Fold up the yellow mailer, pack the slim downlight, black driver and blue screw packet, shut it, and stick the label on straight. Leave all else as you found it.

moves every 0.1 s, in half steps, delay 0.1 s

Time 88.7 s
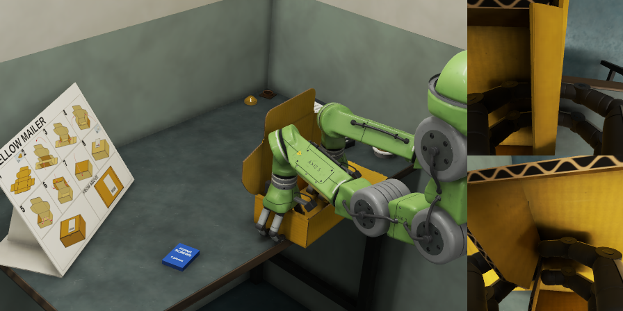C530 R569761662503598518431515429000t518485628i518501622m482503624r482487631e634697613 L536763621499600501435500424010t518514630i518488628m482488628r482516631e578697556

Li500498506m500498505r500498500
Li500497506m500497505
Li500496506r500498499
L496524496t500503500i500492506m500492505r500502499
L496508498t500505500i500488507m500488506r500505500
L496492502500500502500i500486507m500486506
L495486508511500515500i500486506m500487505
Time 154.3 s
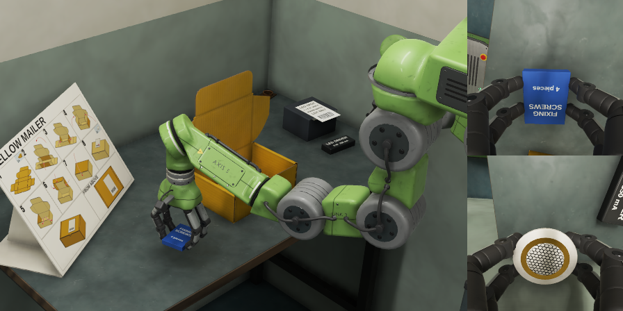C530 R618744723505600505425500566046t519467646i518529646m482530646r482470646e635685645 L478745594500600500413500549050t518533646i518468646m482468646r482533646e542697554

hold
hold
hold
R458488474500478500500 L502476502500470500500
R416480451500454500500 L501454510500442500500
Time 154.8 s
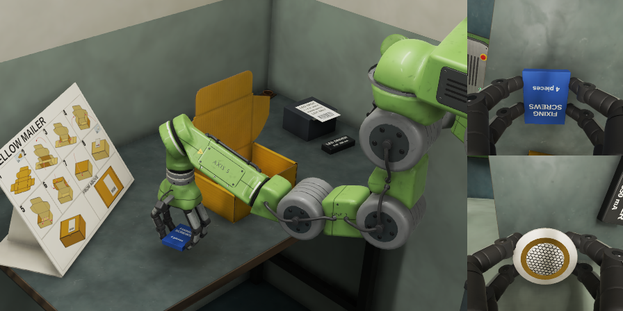C530 R618744722505600505424500565046t519467646i518529646m482530646r482470646e635685645 L478744594500600500412500548050t518533646i518468646m482468646r482533646e542697554

R395474437500442500500 L502452526500428500500
R393474437500440500500 L504466543500428500500
R393474439500440500500 L505476555500428500500
R393476439500440500500 L505482559502428500500
R395474439498442502500 L507486559502428500500
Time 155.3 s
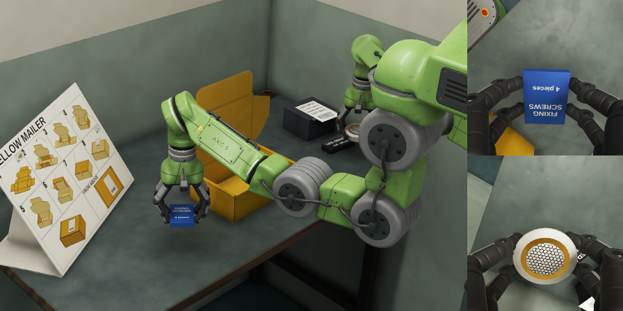C530 R591738707502600507402500519046t519467646i518529646m482530646r482470646e628685636 L479735604500600499401500486049t518533646i518468646m482468646r482533646e540688559

R395474439498442502500 L507486557500428500500
R397474439500442502500 L507486557500428500500
R395478439500442500500 L506486553502432500500
R395482437500442500500 L505490535502456500500
R397486437498442502500e448498496 Le495490510
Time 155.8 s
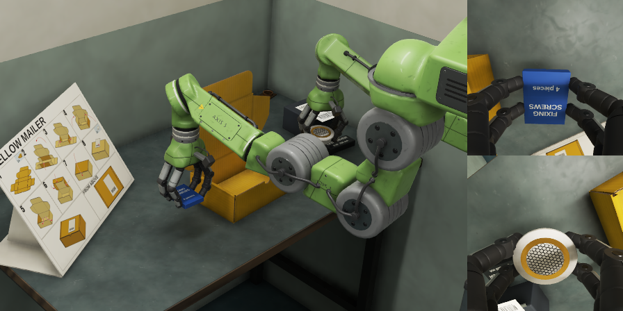C530 R563732692498600507405501468046t519467646i518529646m482530646r482470646e618683632 L480732619500600500427500431049t518533646i518468646m482468646r482533646e537680567

R397488435498442502500
R397488435500444502500
R397490435500460502500
R401502437500478502500
R420536449
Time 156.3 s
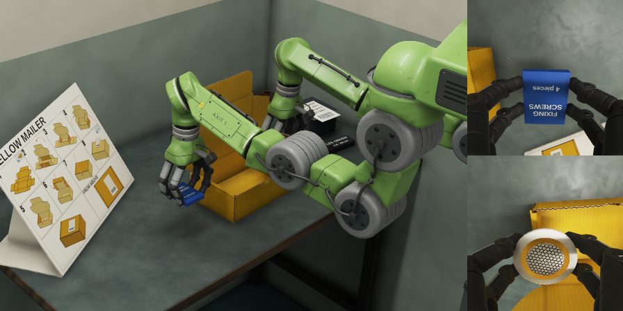C530 R533730674496600505429500429046t519467646i518529646m482530646r482470646e601679630 L480732620500600500429500429049t518533646i518468646m482468646r482533646e537679568

R445574463
R474604480
R493610493
R504588500
R506554502
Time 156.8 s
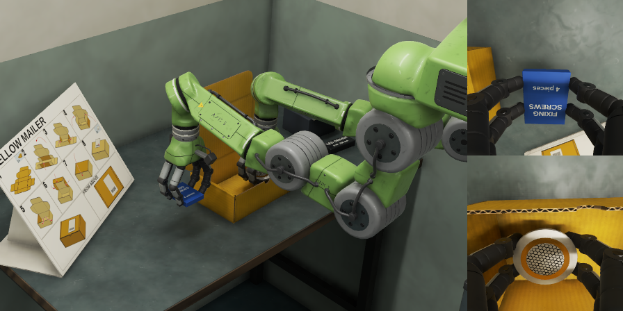C530 R525752668496600504430500429046t519467646i518529646m482530646r482470646e596686629 L480732620500600500429500429049t518533646i518468646m482468646r482533646e537679568

R506524502
hold
hold
hold
hold
hold
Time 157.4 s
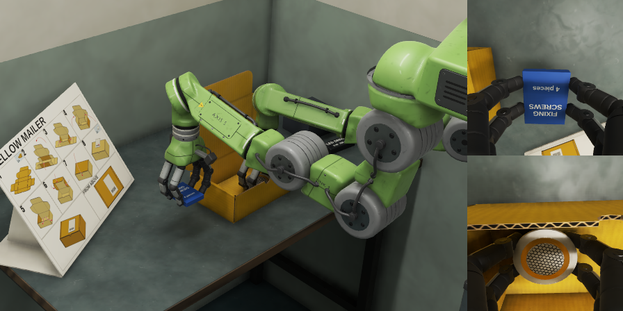C530 R525757669495600505429500429046t519467646i518529646m482530646r482470646e597689629 L480732620500600500429500430049t518533646i518468646m482468646r482533646e537679568

R502498500
hold
R502498500
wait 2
Rt500504499i500493498m500495499r500506499
Rt500501500i500499500m500499500r500501500
R502496500t500499500i500501500m500501500r500499500
R502494500t500498500i500501500m500501500r500499500
Rt500498500i500501500m500502500r500498500
R504486498t500497500i500502500m500503500r500497500
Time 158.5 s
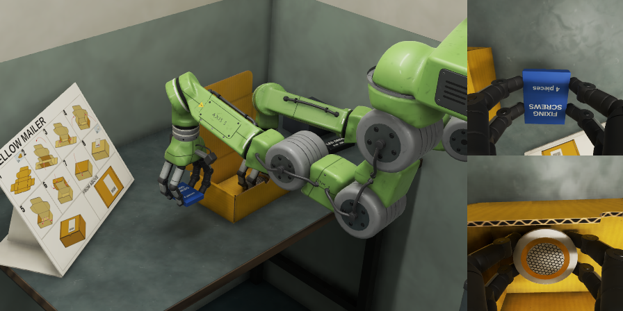C530 R525756669495600505429500429051t519465646i518531646m482532646r482468646e596689629 L480732620500600500429500430049t518533646i518468646m482468646r482533646e537679568

R504446498t500491500i500511500m500511500r500489500
R504400500t500486500i500520500m500515500r500481500 L504498500
R513378507t500490500i500520499r500481499
R533386519500504498500i500509500m500507500r500491500
R563424541498532498500i500501500r500500501
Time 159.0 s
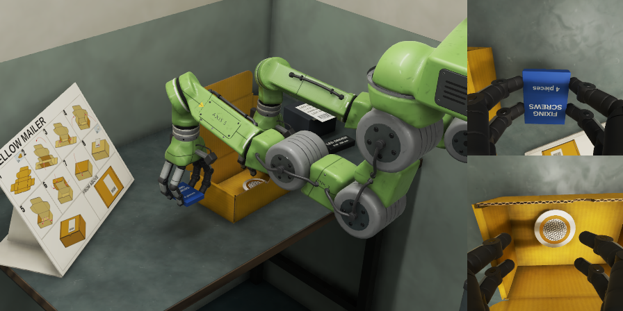C530 R528734671494600506429500430084t519452646i518551646m482547646r482449646e598680629 L480732620500600500429500430049t518533646i518468646m482468646r482533646e537679568

R589464562496560500500i500497501r500503501
R606494571494576499500
R608506573494580499500i500498500e548504524 Le498498502
R608510573494580498500r500501500
R608512571496580498500
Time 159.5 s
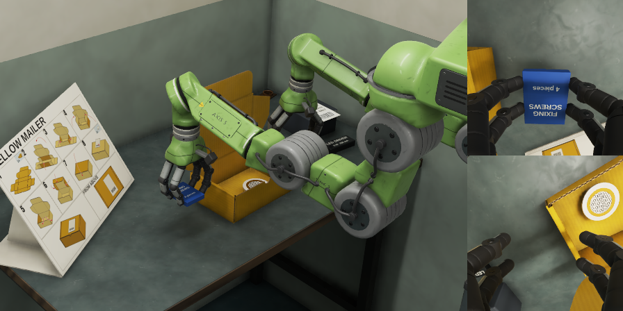C530 R550731687497600504402498478081t519452646i518548647m482548646r482451647e609679633 L480732620500600500429500429049t518533646i518468646m482468646r482533646e537678568

R607512569496580498500
R609514567496580500500
R609514567496578500500
R609516567498578500500
R607514567498578498500
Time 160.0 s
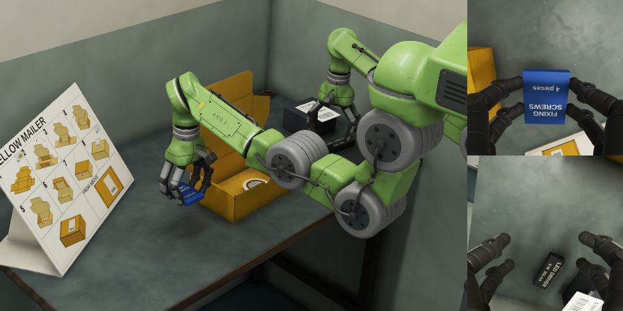C530 R577734705499600501412498548080t519452646i518548646m482548646r482452647e620678639 L480732620500600500429500429049t518533646i518468646m482468646r482533646e537678568

R601512561498572498500
R565508538498546500500
R525502512500518500500
hold
hold
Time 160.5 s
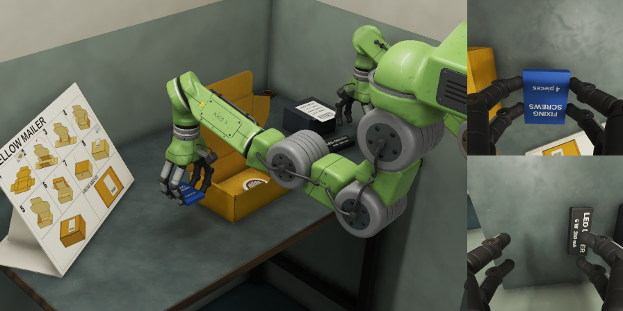C530 R594737715500600500440500580080t519452646i518548646m482548646r482452647e627677645 L480732620500600500429500429049t518533646i518468646m482468646r482533646e537678568

hold
hold
hold
R500498498
R498498496
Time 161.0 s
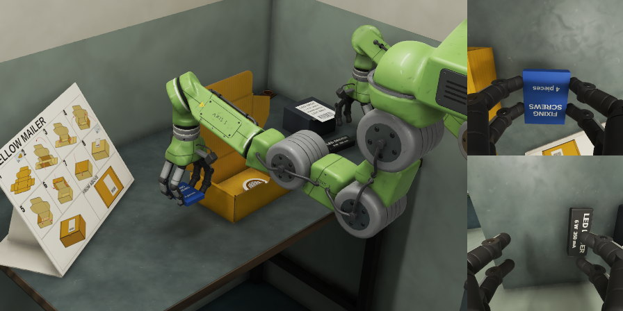C530 R594737715500600500439500579080t519452646i518548646m482548646r482452647e627677645 L480732620500600500429500430049t518533646i518468646m482468646r482533646e537678568

hold
hold
hold
R502522504500502500500t500494500i500506500m500506500r500495500
R499544510500504500500t500489500i500512500m500512500r500489500
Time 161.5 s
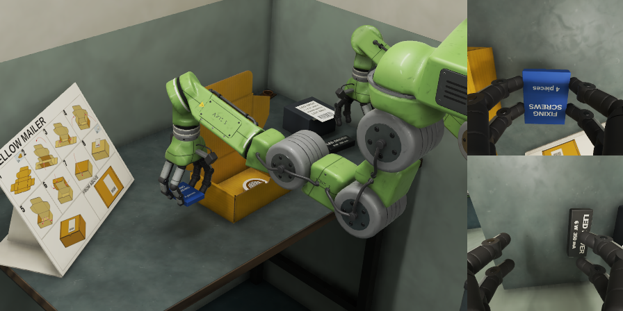C530 R593737715500600500439500579081t519452646i518548646m482548646r482452647e627677645 L480732620500600500429500430049t518533646i518468646m482468646r482533646e537678568

R499554512t500484500i500516500m500516500r500484500
R497548516t500482500i500518500m500518500r500482500
R497542516t500489501i500513500m500514500r500486500
R494532518t500492500
R493524515
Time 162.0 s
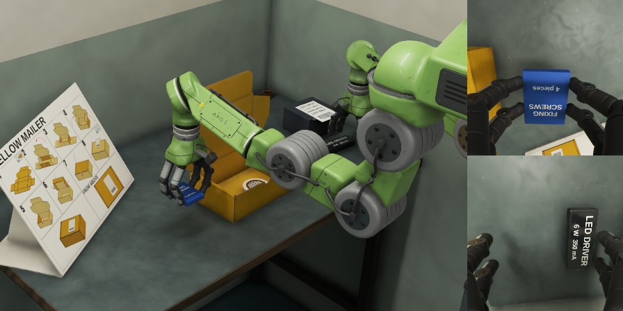C530 R592750719500600499441501580126t519430647i518571647m482571646r482429647e625681649 L480732620500600500429500430049t518533646i518468646m482468646r482533646e537678568

R491518511t499499500i500501500
R494518505
R496522502t500501500
R500522500
R500518498
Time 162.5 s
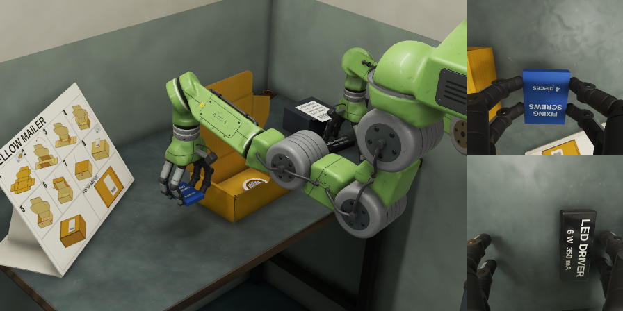C530 R591756722500600500441500580126t518428647i518572647m482572647r482428647e623683652 L480732620500600500429500430049t518533646i518468646m482468646r482533646e537678568

R502512498
hold
hold
hold
R500496496t500505500i500495500m500495500r500504500e498514500 Le498498502
R500492498
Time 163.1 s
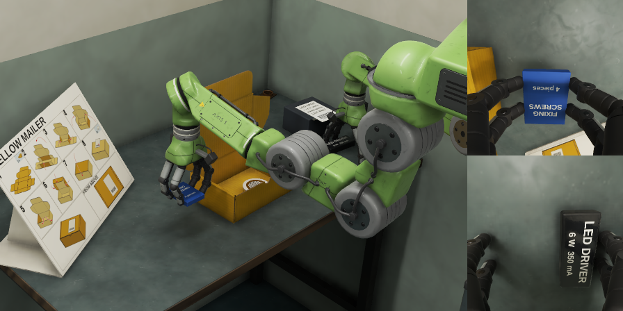C530 R591758722500600500441500580126t519428647i518572647m482572647r482428647e623685652 L480732620500600500429500430049t518533646i518468646m482468646r482533646e537678568

Rt500504500i500495500m500495500r500504500
Rt500503500i500496500m500496500r500504500
R500500498i500496500m500495500
Rt500503500i500496500m500495500r500503500
R500498500t500503500i500496500m500495500r500503500
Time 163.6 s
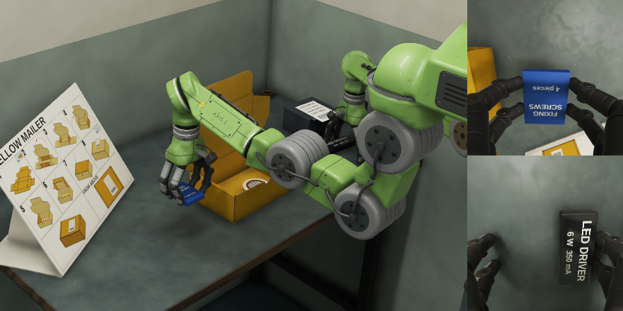C530 R591757722500600500441500580114t519435647i518565647m482565647r482435647e623686652 L480732620500600500429500429049t518533646i518468646m482468646r482533646e537678568

Rt500503500i500496500m500495500r500503499
R500498500t500503500i500496500m500495500r500503499
Rt500503500i500496500m500495500r500503500
Rt500503500i500496500m500495500r500505500
R500498498t500503500i500496500m500495500r500505500
